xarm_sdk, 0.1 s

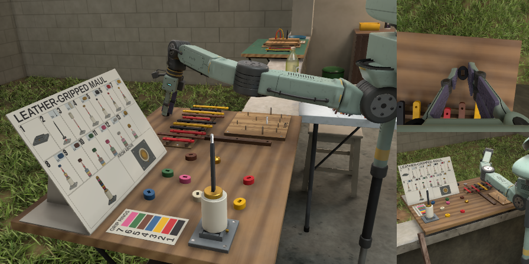R 862 -372 34, 28 -7 -96, -26 -96 0, 21. Base. Camera 735 983 492, 0 -92 -38, -100 1 -4
arm.set_servo_cartesian([861.9, -372.3, 34.2, -179.8, -16.5, -15.3])
arm.set_gripper_position(150)
base.move(0.0, 0.0, 0.0)

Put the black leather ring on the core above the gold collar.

arm.set_servo_cartesian([857.1, -348.5, 64.7, -179.7, -16.5, -12.5])
arm.set_gripper_position(83)
